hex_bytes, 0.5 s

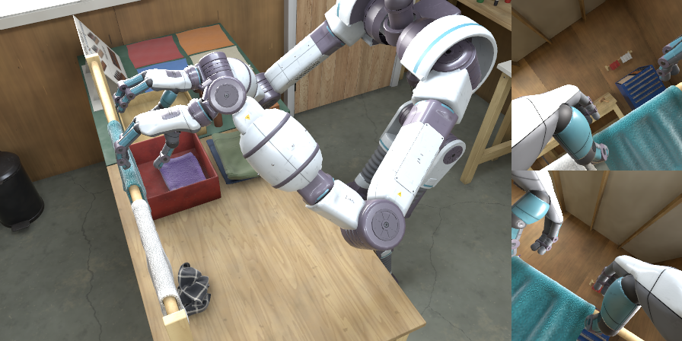R -350 723 957, -74 58 -34, -52 -81 -27, 56, tips 22 20 153, 30 96 154, 6 96 154. L -289 709 759, -46 87 -16, 82 49 30, 56, tips 21 -20 153, 30 -96 154, 6 -96 155. Base. Camera 1221, -3 71 71, 100 4 0

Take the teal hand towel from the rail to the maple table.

7FF8158107F27EF8088708008008008008008008008008007F97ED80A800800800885800800800800800800800800800800800800
